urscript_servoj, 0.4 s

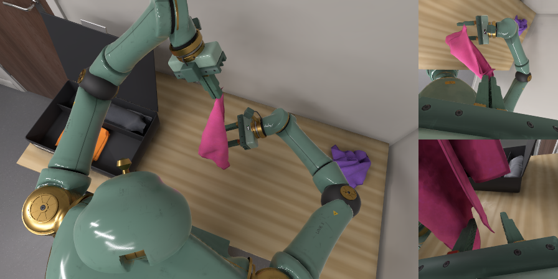R joints 82 29 -92 77 -57 73 -110, 474 -9 967, -35 81 -48, 92 40 1, 46. L joints 101 14 -44 87 156 -138 -42, 435 10 1284, -7 -51 -86, 9 -86 50, 2. Torso joints 330. Base. Camera 76 -100 1838, 39 13 -91, 36 -93 2
servoj([1.4296, 0.5123, -1.6090, 1.3408, -0.9963, 1.2711, -1.9220]) # right
rq_move(148) # right
servoj([1.7688, 0.2453, -0.7723, 1.5122, 2.7275, -2.4029, -0.7339]) # left
rq_move(250) # left
set_torso([0.330])
set_base([0.000, 0.000, 0.0000])

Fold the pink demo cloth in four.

servoj([1.4301, 0.5121, -1.6085, 1.3437, -0.9962, 1.2683, -1.9177]) # right
rq_move(185) # right
servoj([1.7687, 0.2454, -0.7721, 1.5123, 2.7280, -2.4033, -0.7348]) # left
rq_move(253) # left
set_base([0.000, 0.000, 0.0006])
